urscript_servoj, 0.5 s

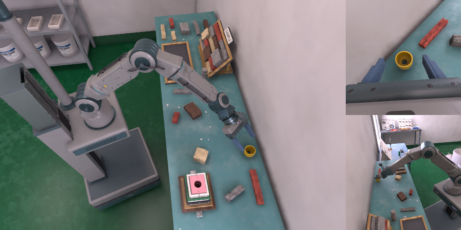R joints 23 45 -12 88 106 -19 102, 632 -448 89, 33 -69 -64, -90 -44 0, 78. Torso joints 438. Base. Camera 192 -749 1019, 18 51 -84, 92 -39 -4
servoj([0.3967, 0.7768, -0.2068, 1.5295, 1.8546, -0.3395, 1.7729])
rq_move(75)
set_torso([0.438])
set_base([0.000, 0.000, 0.0000])

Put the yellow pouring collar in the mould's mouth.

servoj([0.3926, 0.8131, -0.2244, 1.5104, 1.8336, -0.3223, 1.8084])
set_base([0.000, 0.000, 0.0002])
